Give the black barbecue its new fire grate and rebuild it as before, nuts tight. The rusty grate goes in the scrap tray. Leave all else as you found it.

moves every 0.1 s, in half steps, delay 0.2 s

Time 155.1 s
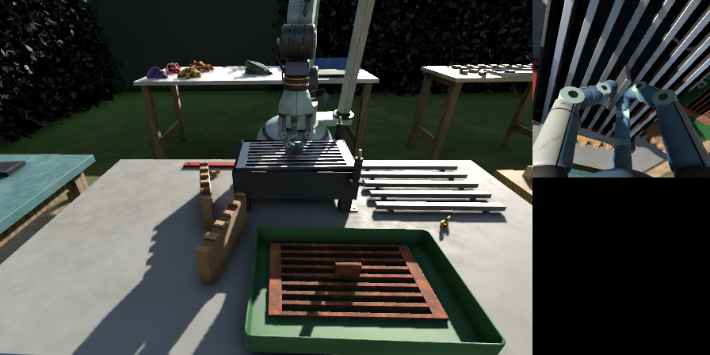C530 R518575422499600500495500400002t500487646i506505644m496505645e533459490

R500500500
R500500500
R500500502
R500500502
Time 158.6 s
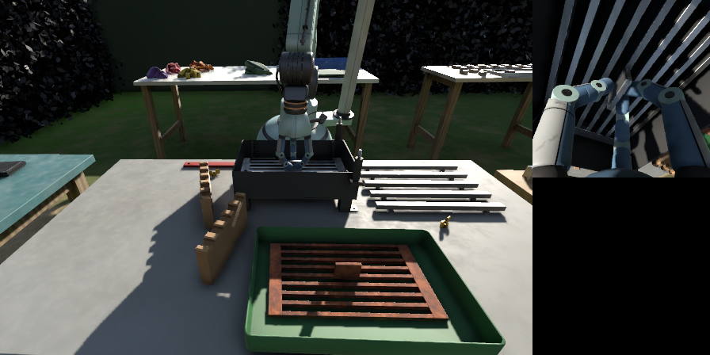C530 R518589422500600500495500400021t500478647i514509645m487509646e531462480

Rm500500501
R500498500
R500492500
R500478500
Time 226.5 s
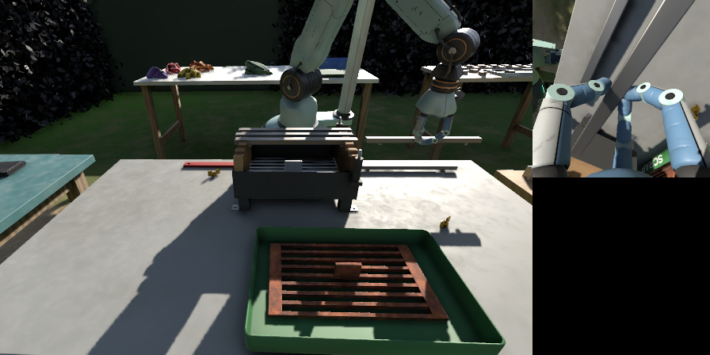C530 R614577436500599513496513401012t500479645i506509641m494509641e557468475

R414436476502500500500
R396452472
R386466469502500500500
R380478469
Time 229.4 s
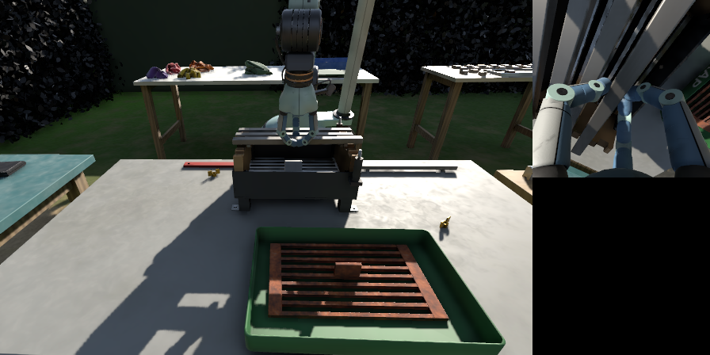C530 R518568412501598517495518402012t500479645i506509641m494509641e531464476

R500506500
R500508500
R500508500
R500506500
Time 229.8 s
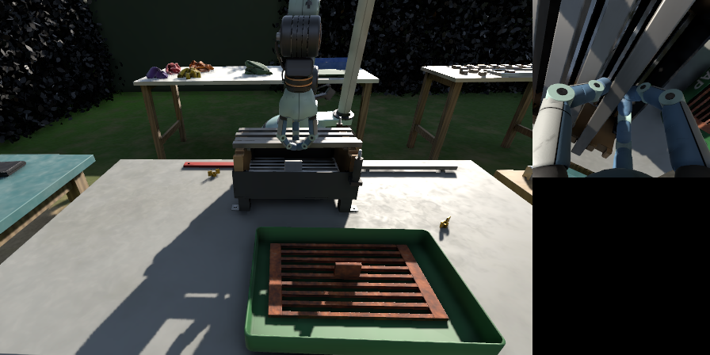C530 R518571412501598518495518402012t500479645i506509641m494509641e531464475

R500506500
R500496500
hold
hold
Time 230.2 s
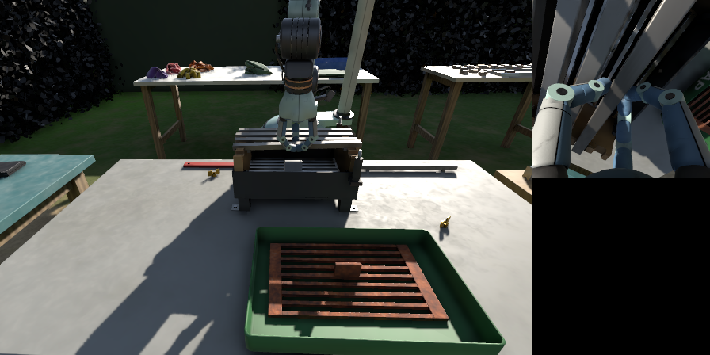C530 R518571411501598517495517402012t500479645i506508641m494508641e531465475

hold
hold
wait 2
R496498502
R492500501
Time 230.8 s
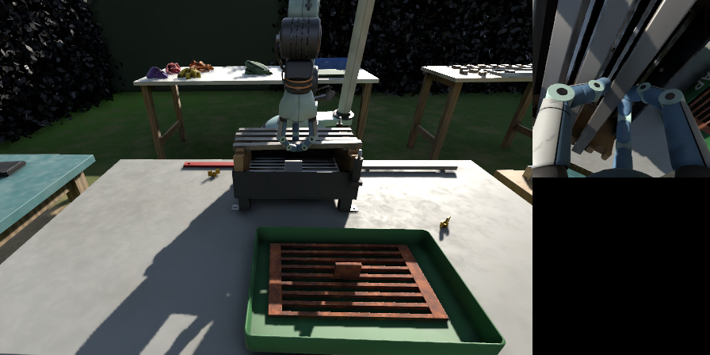C530 R518571411501598518495518402012t500479645i506508641m494509641e531465475

R494502499
R500502500
hold
hold
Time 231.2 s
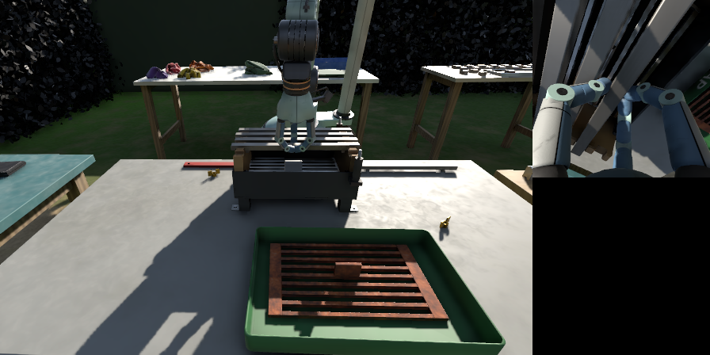C530 R517572412501598517495517402012t500479645i506509641m495509641e531465474

hold
R500502500t500523488i485487487m515487487
Rt500513494i495494496m504494496
Rt500500499i510502504m490502504
Rt500494502i517506506m483506506
Rt500494501i519507506m481507506
Rt500495501i517505504m483505504
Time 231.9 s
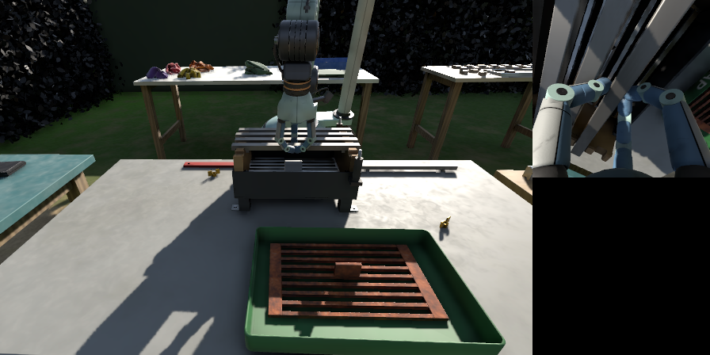C530 R517572412501598517495517402014t500478645i507509641m493509641e531465474

Rt500495501i506501501m493501501
Ri500499500m499499500
R500496502t500495502m503498500
R500486504t500495502
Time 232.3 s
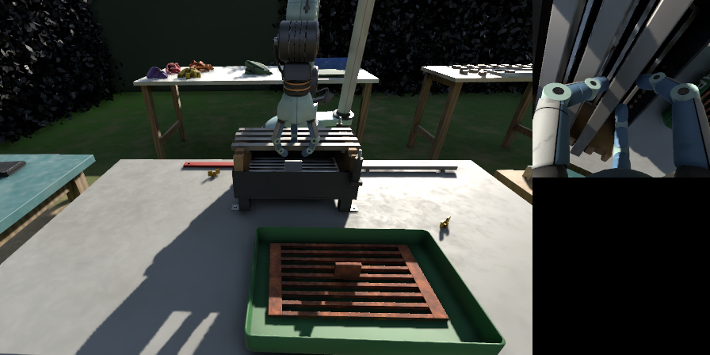C530 R517572411501598518495518402041t500475646i526515647m474515647e530465474

R502470504t500495502
R504452504
R515444507
R539446516t500502499
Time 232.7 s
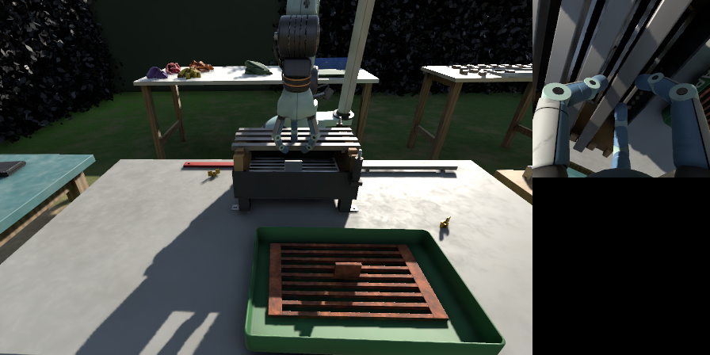C530 R517569412501598518495518402039t500472647i524514647m476513647e531464476

R564458526500500500500t500503499
R587474534t500503499
R601490540498500500500
R608502544
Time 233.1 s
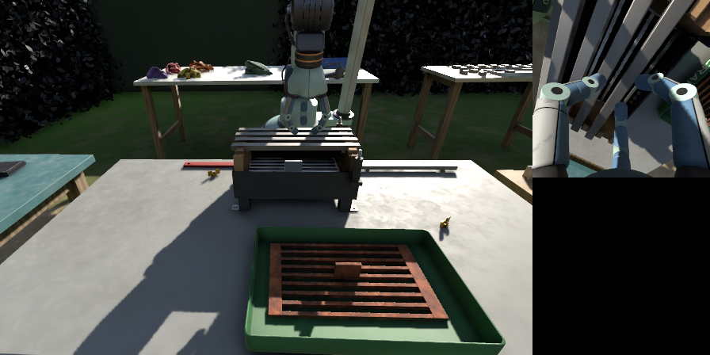C530 R523559414501599517495517402040t500471647i524514647m477513647e533461484

R612510547
R614516547
R614520547
R614526545498502498500
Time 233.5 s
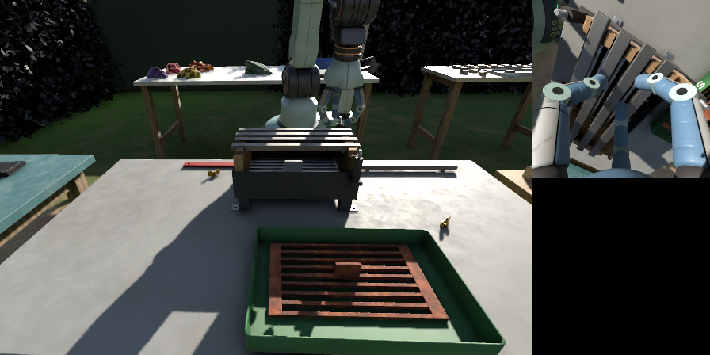C530 R549557424500599516495516401039t500473647i524514647m477513647e535459492

R614532545
R610538544
R608548544500500498500
R607556542
